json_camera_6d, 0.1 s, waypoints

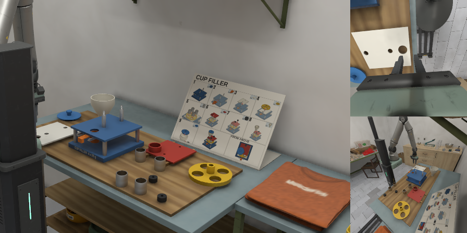R -563 15 1811, -6 93 35, -63 24 -74, 29. Base. Camera 1590, 5 -93 -35
{"arm": {"position": [-0.563, 0.015, 1.811], "rotation": [0.774, 0.263, -0.576, -0.630, 0.241, -0.738], "gripper": 0.029}, "base": [0.000, 0.000, 0.000]}

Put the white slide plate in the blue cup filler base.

{"arm": {"position": [-0.563, 0.040, 1.819], "rotation": [0.775, 0.261, -0.575, -0.629, 0.239, -0.739], "gripper": 0.029}, "base": [0.001, 0.000, 0.000]}
